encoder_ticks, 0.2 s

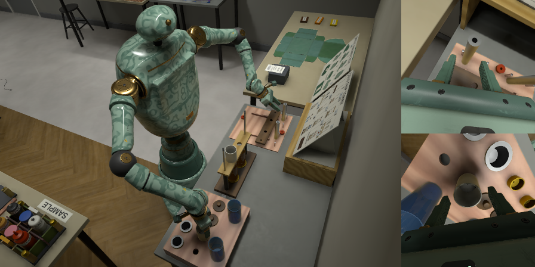R joints 78 54 -108 76 -111 67 -60, 473 -405 137, 0 0 -100, -92 40 0, 74. L joints 44 70 -92 99 7 -51 125, 434 464 108, 66 26 -71, 36 -93 0, 46. Torso joints 398. Base. Camera 866 -772 1234, -46 53 -72, 82 56 -11
2934,2662,815,2914,786,2812,1362,74,2548,2840,1007,3169,2128,1465,3472,46,398,0,0,2048

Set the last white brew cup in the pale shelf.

2907,2628,796,2859,816,2764,1361,74,2548,2840,1007,3169,2128,1465,3473,46,399,0,0,2048
